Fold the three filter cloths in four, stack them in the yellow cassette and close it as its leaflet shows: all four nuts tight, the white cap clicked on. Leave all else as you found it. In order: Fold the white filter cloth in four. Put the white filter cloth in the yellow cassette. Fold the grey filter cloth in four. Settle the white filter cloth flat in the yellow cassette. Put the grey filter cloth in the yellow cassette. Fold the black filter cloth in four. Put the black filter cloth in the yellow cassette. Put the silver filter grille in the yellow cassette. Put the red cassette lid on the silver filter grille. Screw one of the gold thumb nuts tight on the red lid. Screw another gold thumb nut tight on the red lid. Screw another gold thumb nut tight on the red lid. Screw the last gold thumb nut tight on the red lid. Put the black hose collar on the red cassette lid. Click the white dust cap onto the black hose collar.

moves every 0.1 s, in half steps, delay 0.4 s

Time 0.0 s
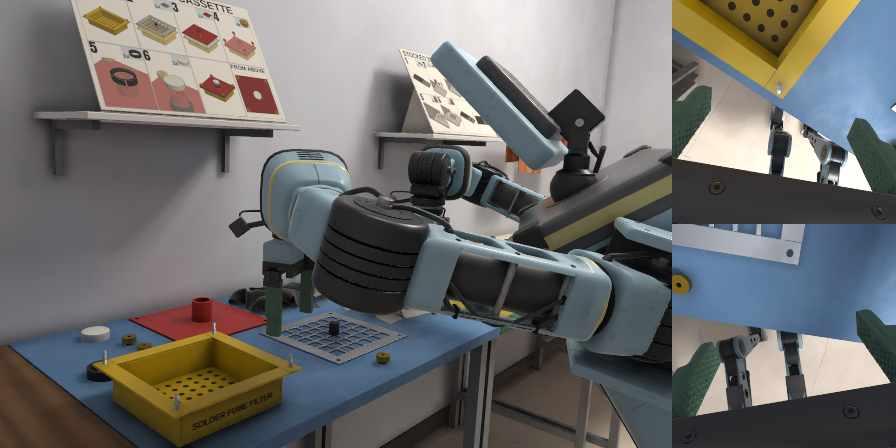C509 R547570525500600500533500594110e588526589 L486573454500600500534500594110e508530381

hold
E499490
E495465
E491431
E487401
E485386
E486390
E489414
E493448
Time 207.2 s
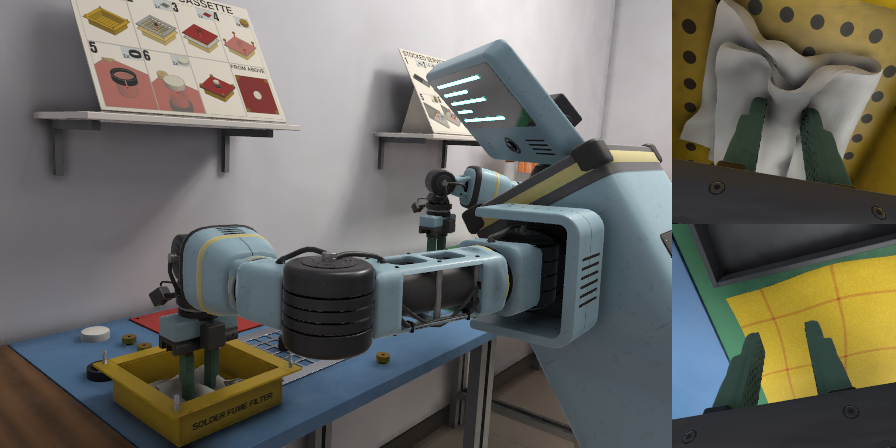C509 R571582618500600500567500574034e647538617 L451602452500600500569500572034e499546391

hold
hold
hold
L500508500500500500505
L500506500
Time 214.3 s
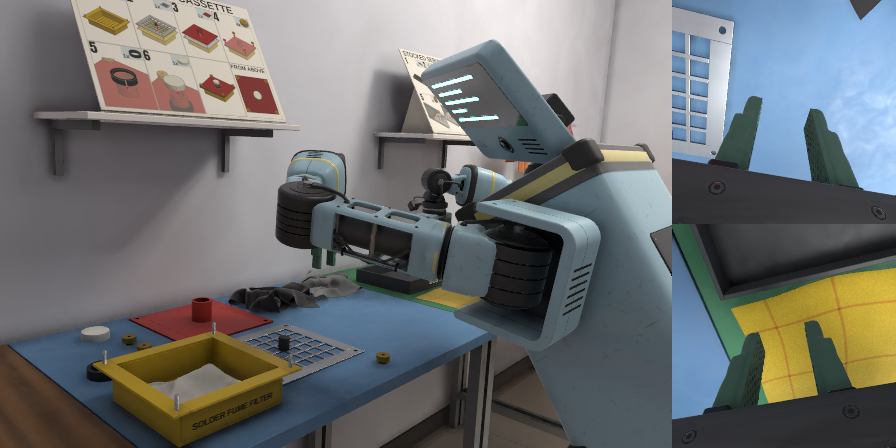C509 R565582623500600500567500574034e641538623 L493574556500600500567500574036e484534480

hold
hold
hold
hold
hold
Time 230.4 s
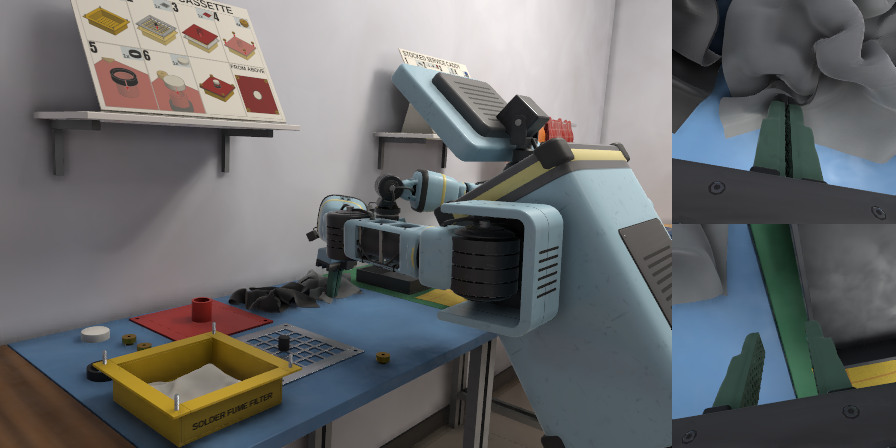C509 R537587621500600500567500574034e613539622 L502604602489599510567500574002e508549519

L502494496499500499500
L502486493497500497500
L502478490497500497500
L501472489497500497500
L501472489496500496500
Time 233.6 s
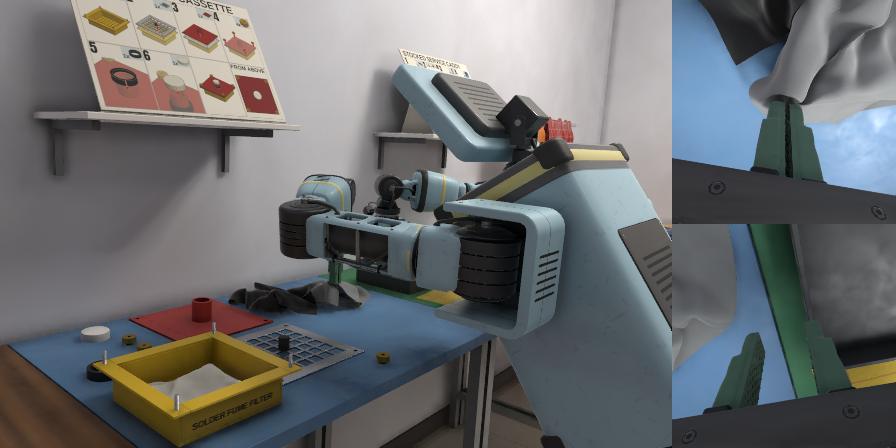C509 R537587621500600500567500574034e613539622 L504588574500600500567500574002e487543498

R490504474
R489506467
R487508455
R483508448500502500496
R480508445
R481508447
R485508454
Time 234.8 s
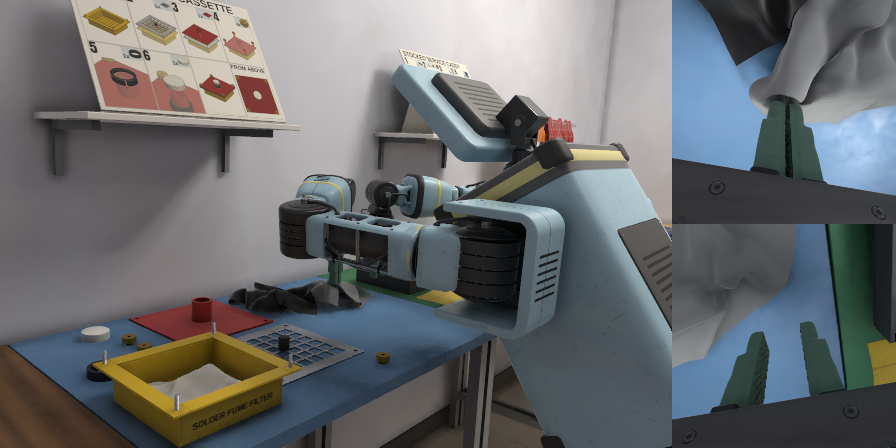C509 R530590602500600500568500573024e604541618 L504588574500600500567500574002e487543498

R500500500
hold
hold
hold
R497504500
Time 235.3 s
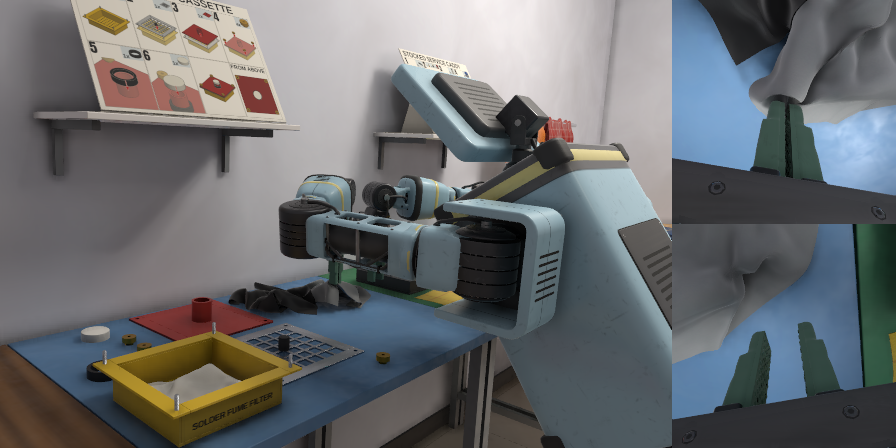C509 R529591598500600500568500573024e603541618 L504588574500600500567500574002e487543498

R493512501
R489518499
R486524499499498501500
R485530498
R486536499
R492534500
R496530498
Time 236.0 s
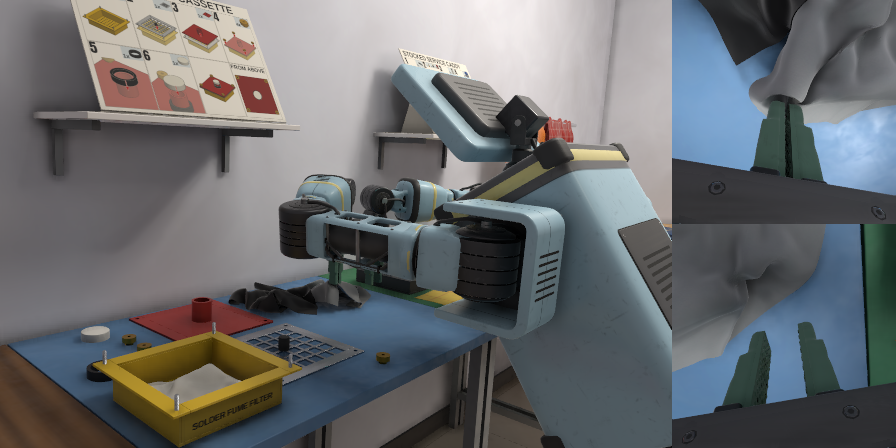C509 R527594598500600500567500574024e601543617 L504588574500600500567500574002e487543498

R499522499
R500516500
R500508500
R500504500
hold
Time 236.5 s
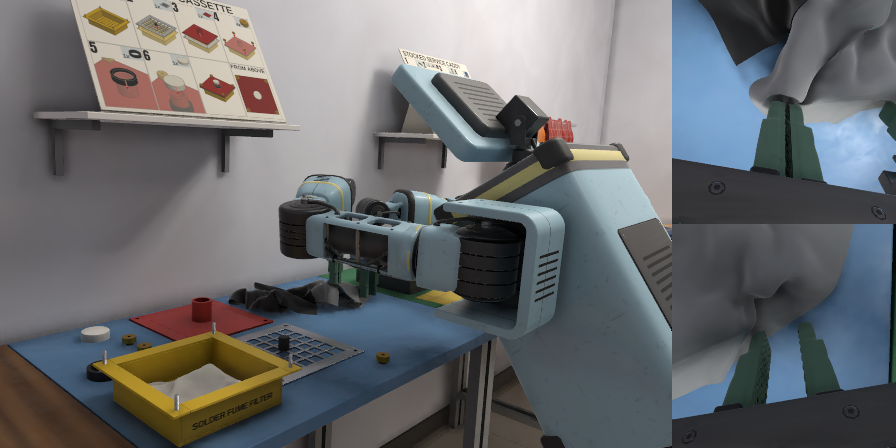C509 R524602597500600500567501574024e599547616 L504588574500600500567500574002e487543498

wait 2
R500502500
R500504500
R500506500
R500506500
R500508500
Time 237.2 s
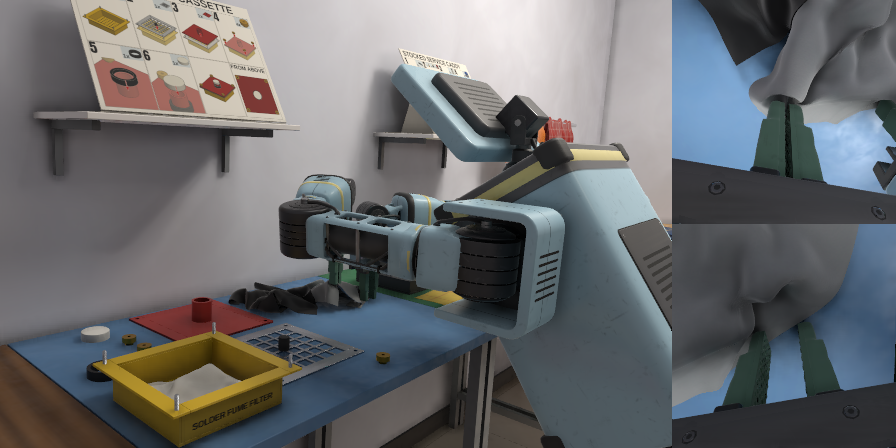C509 R524604598500600500567501574024e599548616 L504588574500600500567500574002e487543498

hold
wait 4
L497500497
L497500494
R500506500 L496502490
L496502490
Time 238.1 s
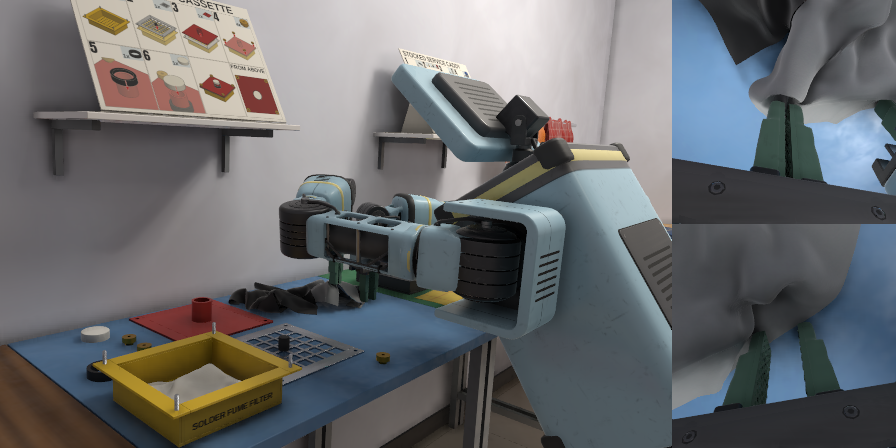C509 R524604598499600500567501574024e600548616 L504588574500600500567500574002e487543498

L495502488
L495500488
L496502490
L496502490
L495502488
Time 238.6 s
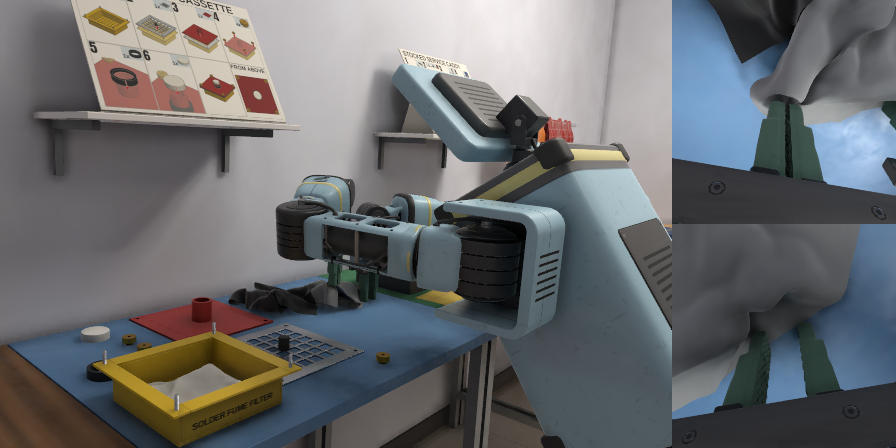C509 R524604598499600500567501574024e600548616 L503588571500600500567500574002e486544496

L495500488
L496500490
L495500491
L495502491
L496502490
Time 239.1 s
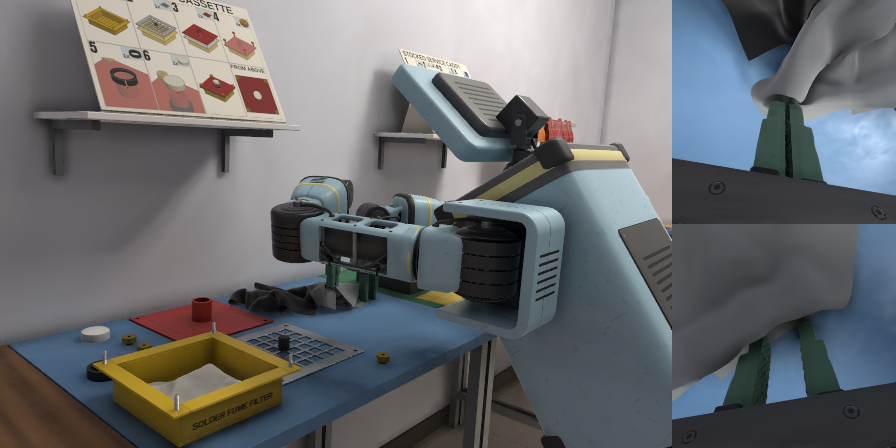C509 R524604598499600500567501574024e600548616 L502588568500600500567500574002e484544493

L496502490
L495500488
L495502488
L495502488
L496502490
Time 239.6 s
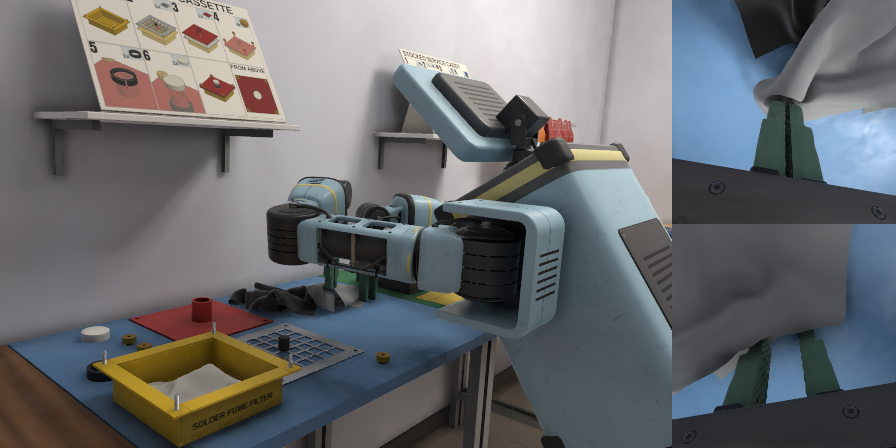C509 R524604598499600500567501574024e600548616 L501589565500600500567500574002e482545490

L496500490
L495500488
L495502488
L495502488
L496502490
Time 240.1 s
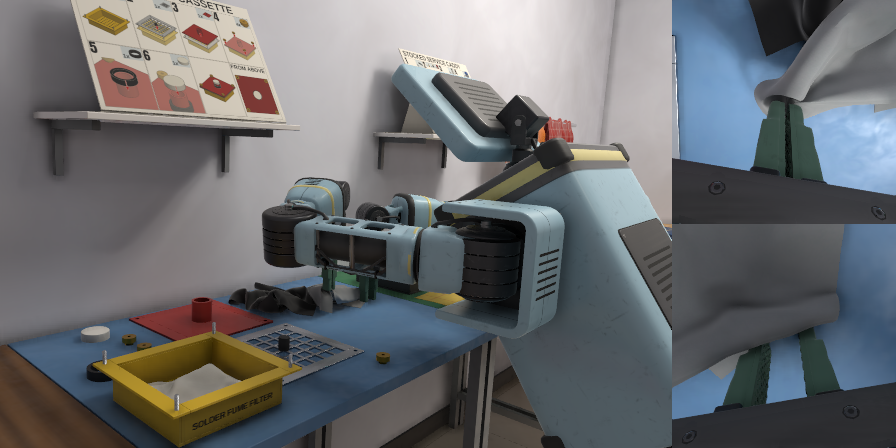C509 R524604598499600500567501574024e600548616 L500589562500600500567500574002e481545487

L495502488
L495502488
L495500488
L501500504
hold
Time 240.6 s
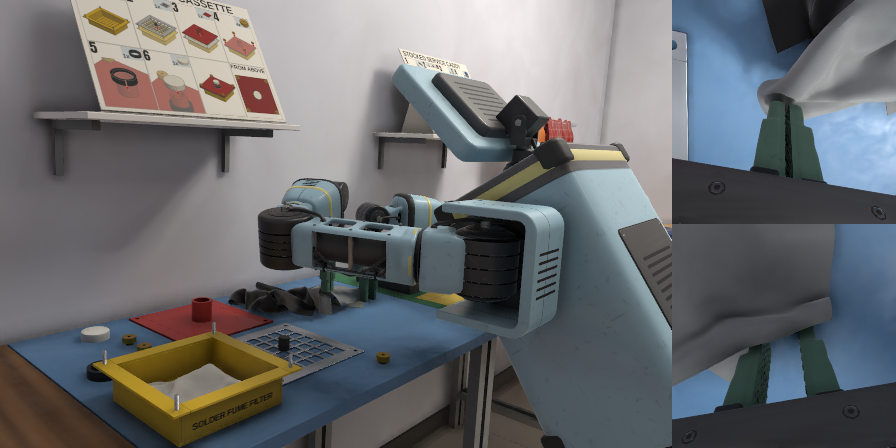C509 R524604597499600499567501574024e600548616 L499589559501600500567499574002e479546485

L501500504
hold
hold
hold
hold
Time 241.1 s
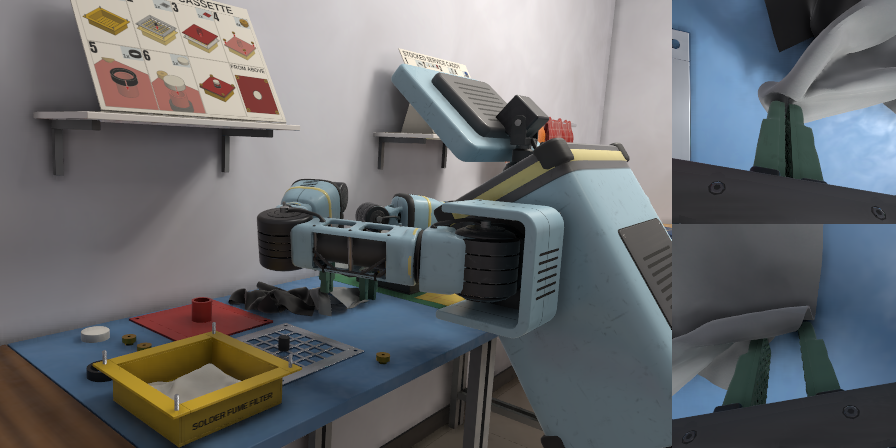C509 R524604597499600499567501574024e599548616 L499589559500600500567500574002e479546485

hold
R501508501
R500500500
R501496501
R501492501500500497500
R503482500
R502474496501500499503
R499470493
R494474484
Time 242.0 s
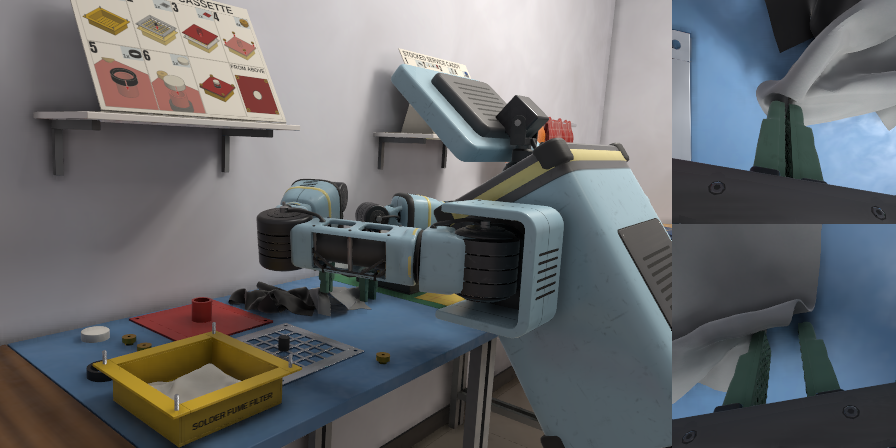C509 R524604598500600499567500574024e599548616 L498589559500600500567500574002e479546484

R491482475
R490490468
R486494464
R486498464
R487498468
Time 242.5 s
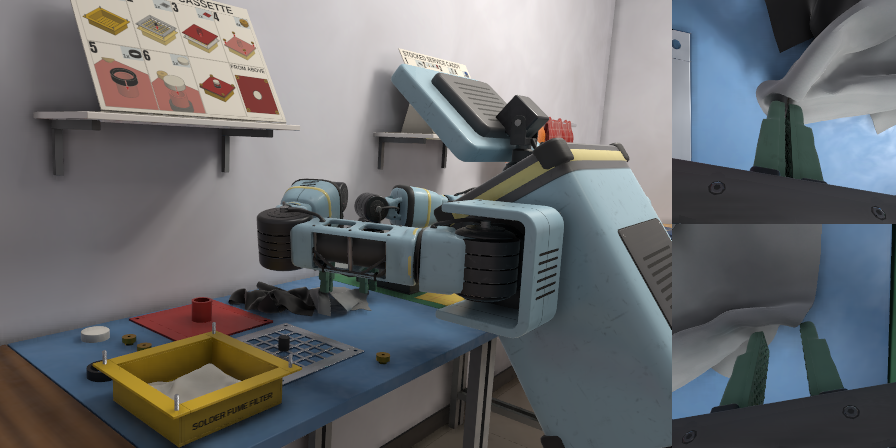C509 R524597594501600500567500574027e598545615 L498589559500600500567500574002e479546484

R490500477
R492500483
R495500488
hold
hold
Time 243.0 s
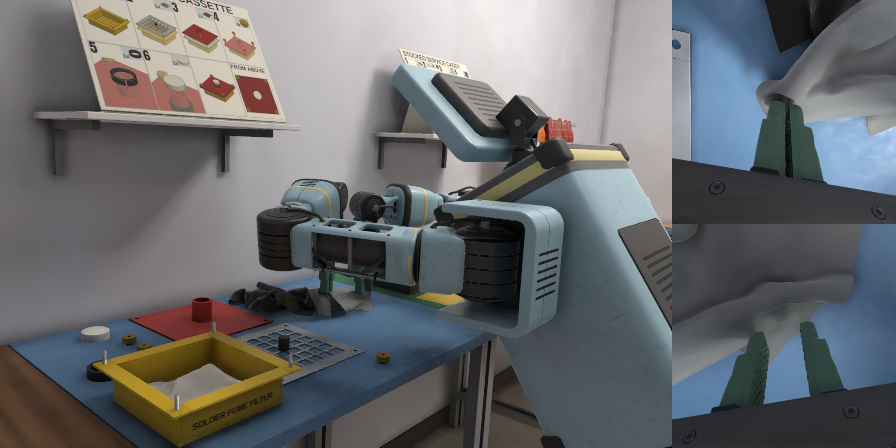C509 R520596586501600500567499574027e593544612 L498589559500600500567500574002e479546484

hold
R500500500500502500500
R501500499500504500500
R500502497500506500500
R500502497500508500500
R500504497500510500500 L499500499
R500504497500510500500
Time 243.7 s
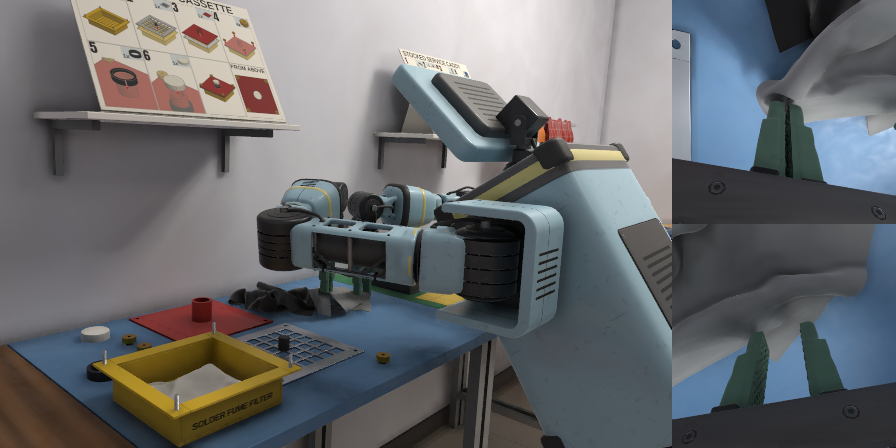C509 R520596584501600500568500573027e592544611 L498589559500600500567500574002e479546484

R500502497500510500500 L499500499
R500502497500512500500
R502502496500512500500 L499500499
R502504496500512500500
R500504497500512500500 L500500497
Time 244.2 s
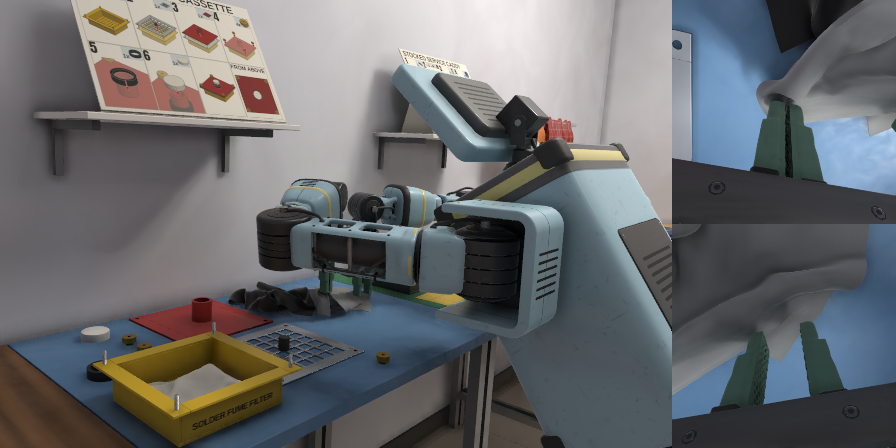C509 R520597584501600500574499568027e591545611 L498589559500600500567500574002e479546484

R500502497500512500500
R499502496500512500500 L499500499
R499502496500512500500
R500504497500512500500 L499500499
R502502496500510500500
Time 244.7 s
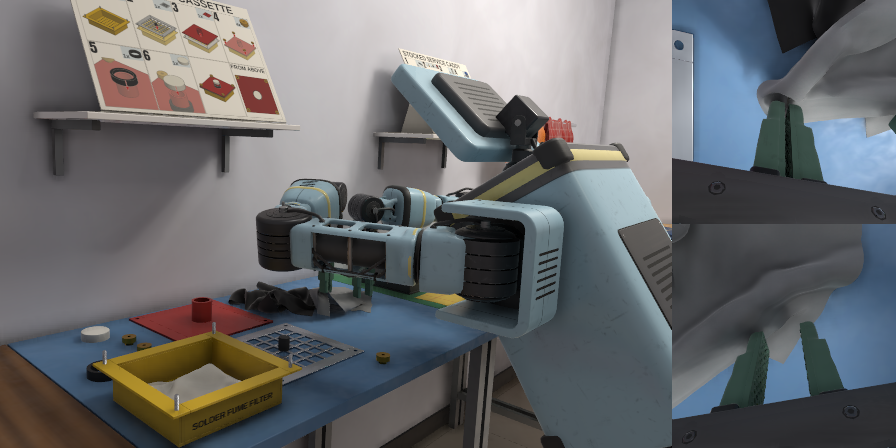C509 R520598583501600500581499559027e591545611 L498589559500600500567500574002e479546484

R502502496500510500500 L499498499
R500502497501512501500
R500504497501512501500 L499500499
R502504496500512500500
R502502496500512500500 L499500499
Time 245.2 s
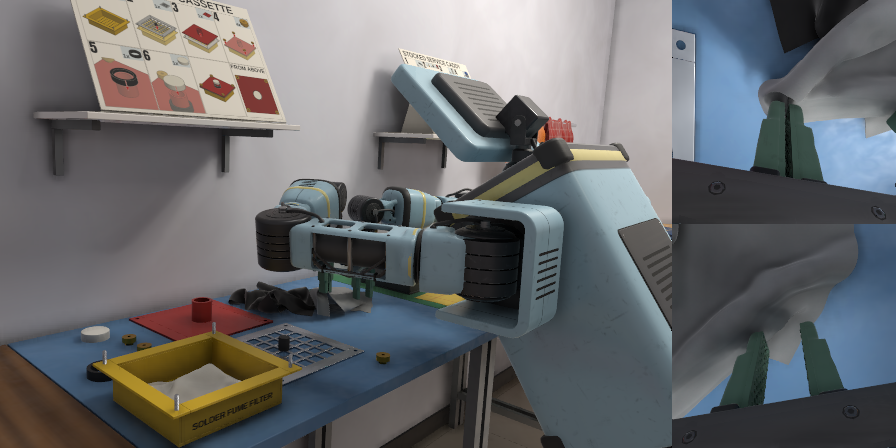C509 R520598582501600500587499550027e591545611 L498589558500600500567500574002e479546483

R499502496500512500500
R499502496500512500500 L500500497
R500504497500512500500 L500500497
R502502496500512500500 L499500499
R500502497500510500500
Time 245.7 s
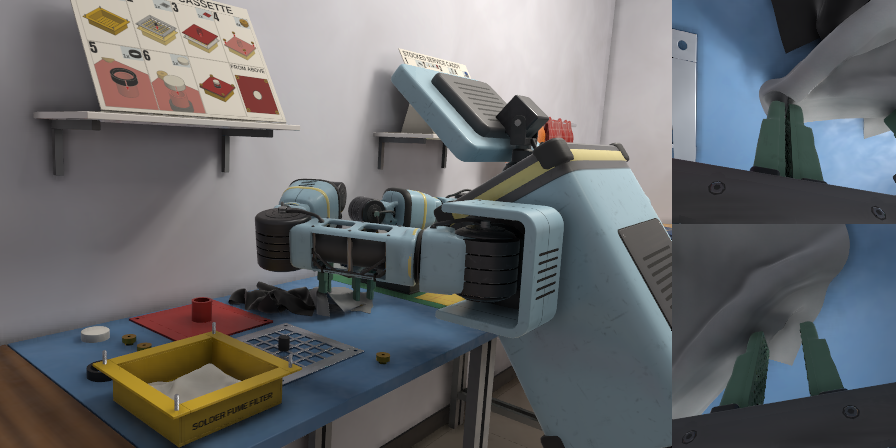C509 R520599581500600500592500540027e591546610 L497589558500600500567500574002e479546483

R500502497500510500500 L499500499
R500504497500512500500
R502504496500512500500 L499500499
R502504496500512500500 L499500499
R500502497500512500500
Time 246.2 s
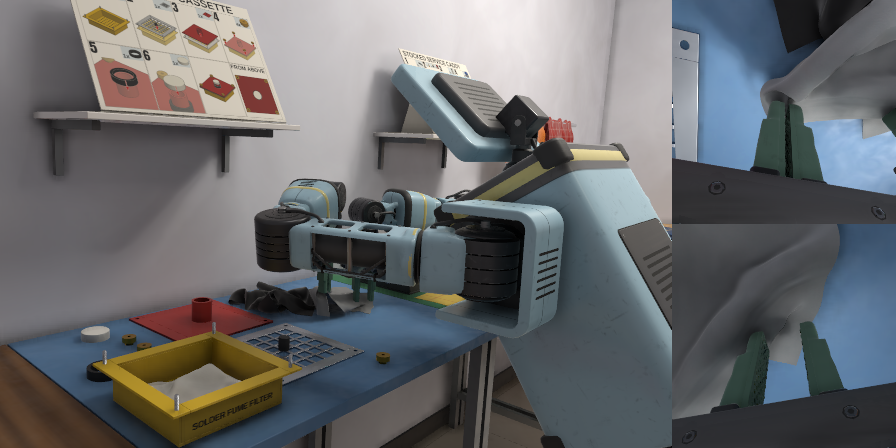C509 R520600580500600500595500530027e591546610 L497589558500600500567500574002e479546483

R499502496500512500500 L499498499
R499502496500512500500
R500504497500512500500e500494500 L499500499
R500504497500512500500
R500502497501510501500 L499500499
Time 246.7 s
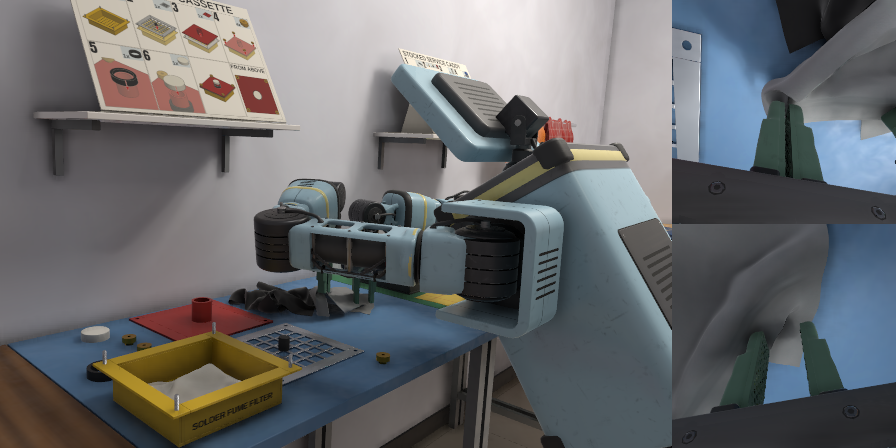C509 R520600579501600500598499519027e590547610 L497589557500600500567500574002e479546482

R502502496500510500500
R502502496500512500500
R500502497500510500500 L500500497
R500502497500508500500
R501502499500506500500
